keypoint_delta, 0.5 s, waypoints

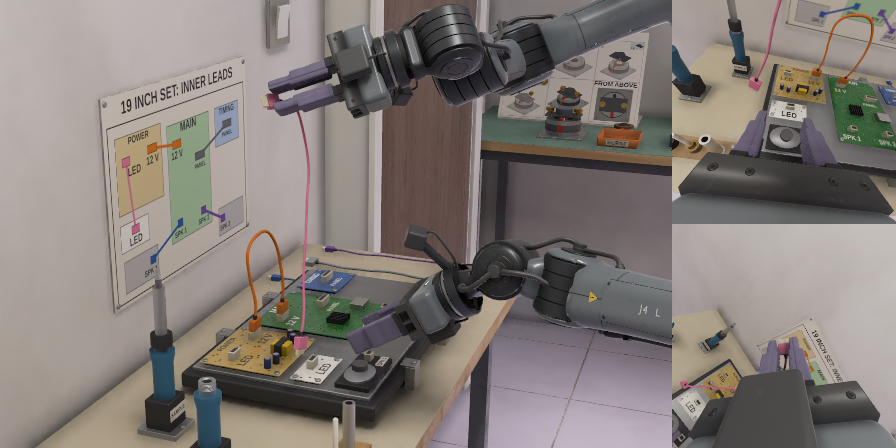R -64 224 1213, -95 32 5, -26 -85 46, 17. L 40 529 1206, -79 53 31, 36 0 93, 48. Base. Camera 645, 0 30 95, 100 0 0

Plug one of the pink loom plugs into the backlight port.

R496500486496485507505514491 L500500500502500505499500496 B500500500
